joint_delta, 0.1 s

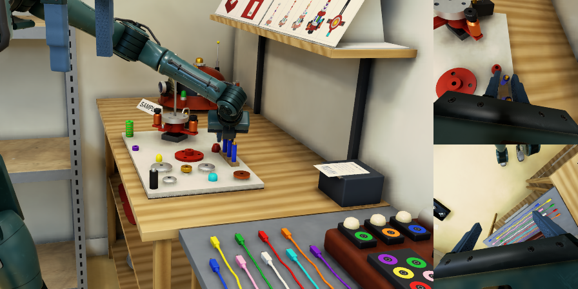R joints 116 46 -93 114 -67 97 -111, 381 -169 1176, 0 0 -100, 0 100 0, 110. L joints 44 54 -65 60 31 -85 -60, 429 612 831, -17 69 -71, 97 25 0, 25. Torso joints 467. Base. Camera 659 -739 1273, -18 93 -32, 98 20 4

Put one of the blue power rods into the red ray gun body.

L500500500500500500500482 B500500500
